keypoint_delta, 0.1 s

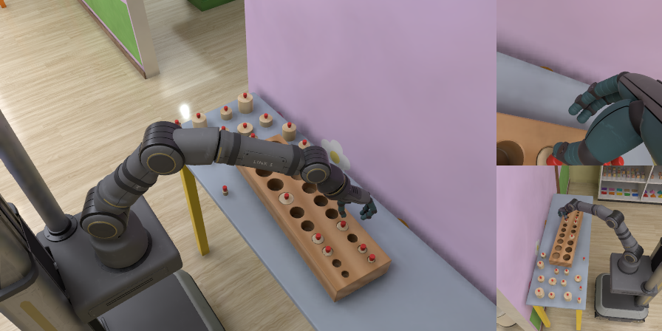R 224 840 602, 2 100 -2, 100 -2 -5, 33, tips 13 16 104, 20 61 105, 6 62 105. Base. Camera 939, -3 74 68, 100 4 0

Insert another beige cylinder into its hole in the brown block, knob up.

R480505572491499497500501511t500500500i500500500m500500500 B500500500
